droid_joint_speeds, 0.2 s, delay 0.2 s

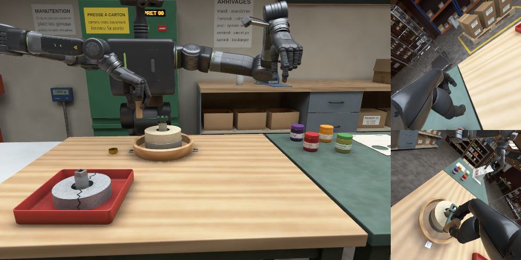R joints 105 39 -99 124 98 -43 -2, 334 5 172, 1 8 -100, 8 99 8, 13, tips 15 32 124, 23 60 126, 6 60 125, -10 43 56, -22 42 51. L joints 59 71 -22 100 72 -91 16, 470 451 272, 0 0 -100, -100 0 0, 33, tips 15 -13 124, 15 -80 125, 6 -43 74, -10 -41 66, -21 -39 60. Torso joints 278. Camera 1224 105 326, -96 11 -27, 11 99 0

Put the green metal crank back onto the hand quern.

[-0.01, 0.01, -0.01, 0.01, -0.01, 0.00, -0.01, 1.00, 0.000, 0.000, 0.000, 0.000, 0.000, 0.000, 0.000, 0.000, 0.000, 0.000, 0.000, 0.000, 0.000, 0.000, 0.000, 0.00, 0.00, 0.00, 0.00, 0.00, 0.00, 0.00, 0.65, 0.000, 0.000, 0.000, 0.000, 0.000, 0.000, 0.000, 0.000, 0.000, 0.000, 0.000, 0.000, 0.000, 0.000, 0.000, 0.000]
